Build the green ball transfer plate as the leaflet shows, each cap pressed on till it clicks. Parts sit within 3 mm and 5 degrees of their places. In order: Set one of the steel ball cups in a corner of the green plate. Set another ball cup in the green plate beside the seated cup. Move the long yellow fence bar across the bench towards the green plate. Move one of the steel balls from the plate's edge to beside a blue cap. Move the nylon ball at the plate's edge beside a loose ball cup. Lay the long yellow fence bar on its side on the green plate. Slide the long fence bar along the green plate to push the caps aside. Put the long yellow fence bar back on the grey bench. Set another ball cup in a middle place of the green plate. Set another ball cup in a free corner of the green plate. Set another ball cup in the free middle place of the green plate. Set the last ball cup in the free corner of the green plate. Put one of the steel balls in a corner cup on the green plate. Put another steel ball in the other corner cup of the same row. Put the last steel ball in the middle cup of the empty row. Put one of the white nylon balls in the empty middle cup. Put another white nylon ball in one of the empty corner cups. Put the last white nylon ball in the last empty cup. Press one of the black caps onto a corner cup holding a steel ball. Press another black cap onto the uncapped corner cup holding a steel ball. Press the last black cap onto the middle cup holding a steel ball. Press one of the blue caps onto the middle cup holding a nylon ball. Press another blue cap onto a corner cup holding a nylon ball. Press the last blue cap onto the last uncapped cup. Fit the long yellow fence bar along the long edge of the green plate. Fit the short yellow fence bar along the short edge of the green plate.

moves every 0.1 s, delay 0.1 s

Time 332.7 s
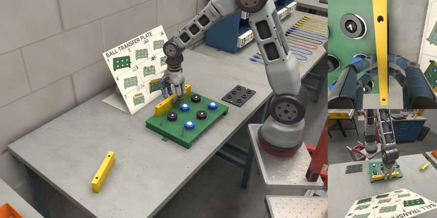C535 R512700559500600500424500564014t518485646i518515646m482515646r482486646e574575526

Rt500519491i500472485m500471485r500528485
Rt500507497i500490496m500489496r500510496
Rt500499500i500500501m500500501r500500501
Ri500501500m500501500r500499500
hold
Rt500500499i500500499m500500499r500500499
R500500500t500498499i500502499m500502499r500498499
Rt500493500i500507500m500507500r500492500
Rt500488501i500512501m500512500r500487500
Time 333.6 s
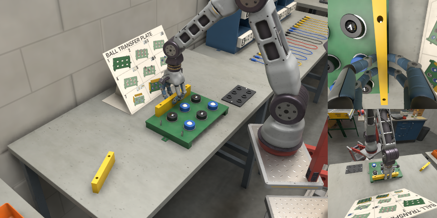C535 R512700559500600500424500565022t518481645i518519645m482520646r482482646e574575526

Rt500489501i500511501
hold
hold
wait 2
R500498500
R500489500
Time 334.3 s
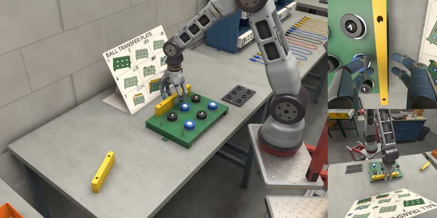C535 R512700559500600500424500565044t518470646i518530646m482530646r482470646e574575526

R500479499500499500500
R496476493500497500500
R490479485500495500500
R482487473500494500500
R476493462500494500500
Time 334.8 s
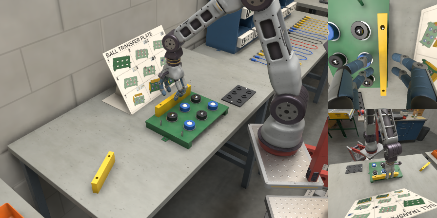C535 R509691555500600500421499561044t518470646i518530646m482530646r482470646e578572521

R471498455500495499500
R469498453500496500500
R469499453499496500500
R470499453499496500500
R470500453499496500500
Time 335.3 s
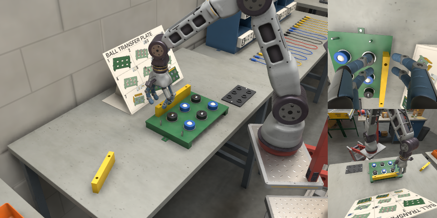C535 R494689532500600500416500554044t518470646i518530646m482530646r482470646e570575513

R470500453500496501500
R469501453500495501500
R470500453500495500500
R470500453499495500500
R470500453499495500500
